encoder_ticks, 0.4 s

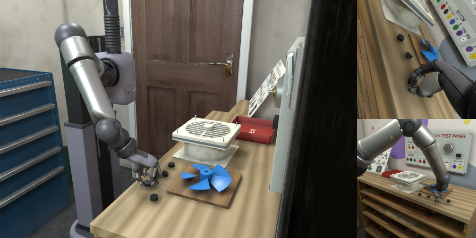R joints 152 46 -28 101 38 -28 -115, 428 -389 16, 0 0 -100, 86 50 0, 18, tips 13 23 104, 19 53 104, 5 54 105, -8 36 47. Torso joints 697. Base. Camera 803 -1007 463, -38 86 -33, 91 41 0
3774,2571,1725,3196,2486,1725,739,18,13,23,104,19,53,104,5,54,105,-8,36,47,697,0,0,2048

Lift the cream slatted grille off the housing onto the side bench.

3831,2481,1693,3225,2479,1673,793,47,13,8,104,20,70,105,5,70,105,-8,35,51,697,0,0,2048
